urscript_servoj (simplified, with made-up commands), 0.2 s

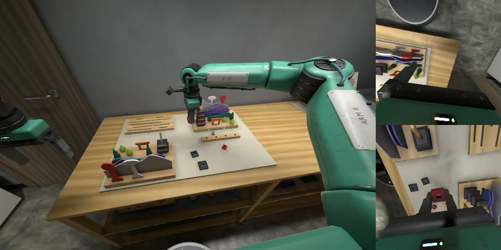R joints 110 27 -106 89 -72 84 -33, 625 -105 202, 0 0 -100, 100 3 0, 31. L joints 116 74 -95 124 107 -102 51, 431 365 255, 0 0 -100, 0 100 0, 110. Torso joints 544. Base. Head -9 39. Camera 139 -12 566, 76 -12 -63, -16 -99 0
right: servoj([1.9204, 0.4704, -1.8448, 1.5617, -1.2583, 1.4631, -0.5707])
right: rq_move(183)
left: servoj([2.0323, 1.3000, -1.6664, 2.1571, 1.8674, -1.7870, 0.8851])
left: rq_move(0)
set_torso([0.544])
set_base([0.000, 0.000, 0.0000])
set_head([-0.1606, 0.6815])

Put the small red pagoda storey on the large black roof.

right: servoj([1.9226, 0.3707, -1.8329, 1.5449, -1.2366, 1.4437, -0.4827])
right: rq_move(212)
left: servoj([2.0302, 1.3020, -1.6678, 2.1590, 1.8648, -1.7839, 0.8844])
set_torso([0.546])
set_base([0.000, 0.000, 0.0001])
